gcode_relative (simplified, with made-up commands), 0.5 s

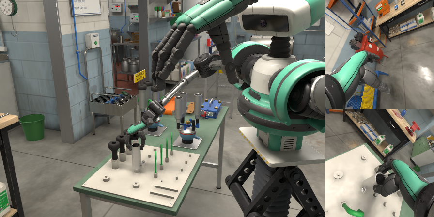R 475 -368 135, -1 -1 -100, 98 -21 -1, 36, tips 15 20 124, 24 71 125, 6 72 125, -10 40 63, -21 39 57. L 382 458 669, 0 1 -100, -100 0 0, 96, tips 15 12 123, 21 -106 124, 4 -106 125, -13 -107 122, -28 -104 102. Base. Camera 486 902 780, -11 -94 -34, -99 11 -1

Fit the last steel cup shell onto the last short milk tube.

T1 G91 G1 X-17.2 Y-12.9 Z83.4 A0.0 B0.0 C-13.0 S20.9
T1 M100 (thumb) 1.0 8.1 -4.0
T1 M100 (index) -0.7 -5.3 -0.9
T1 M100 (middle) -0.2 -5.1 -2.0
T1 M100 (ring) 0.2 0.8 -5.4
T1 M100 (little) -0.6 1.1 -2.1
